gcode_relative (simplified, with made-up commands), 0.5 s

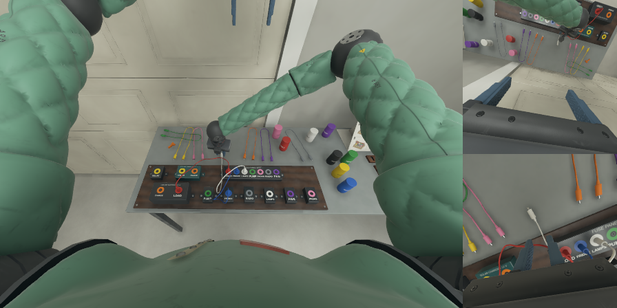R 641 59 115, 14 -3 -99, -19 -98 0, 27. L 841 -68 634, 0 0 -100, 0 100 0, 110. Base. Head 0 54. Camera 142 1 815, 58 0 -82, 0 -100 0

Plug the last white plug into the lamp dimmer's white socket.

T1 G91 G1 X1.1 Y3.0 Z-41.6 A-1.2 B-5.3 C11.4 S27.4
T2 G91 G1 X0.0 Y-0.8 Z0.0
